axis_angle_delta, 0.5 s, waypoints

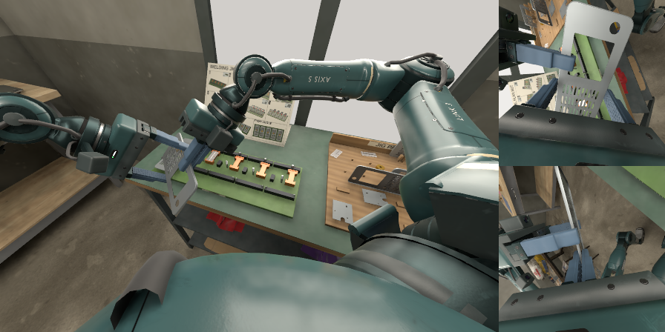R 373 -20 236, -1 71 -70, 0 -70 -71, 3. L 415 8 216, 0 -71 -70, -1 70 -71, 85. Base. Head -25 46. Camera 102 -34 479, 63 -30 -72, -43 -90 0

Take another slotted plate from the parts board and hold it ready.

right position: 0.0 0.1 0.0; rotation: 0.78 -0.61 0.09 0.1; gripper: 2.4
left position: 0.0 0.0 0.0; gripper: 7.4
base: 0.0 0.0 0.0
